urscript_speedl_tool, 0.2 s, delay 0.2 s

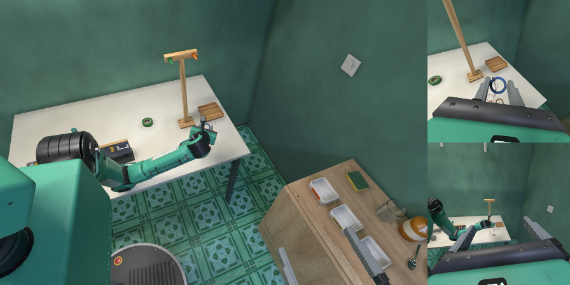R 194 407 94, -22 7 97, 95 -22 23, 110. L -1 796 697, 12 45 89, 97 15 -21, 39. Camera 1025, 3 79 61, 100 -4 0

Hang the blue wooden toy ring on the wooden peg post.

speedl(in_tool([0.000, 0.000, 0.000, 0.00, 0.00, 0.00]), a=5) # right
rq_move(0) # right
speedl(in_tool([0.180, -0.076, 0.043, 0.42, 0.57, 0.01]), a=5) # left
rq_move(187) # left
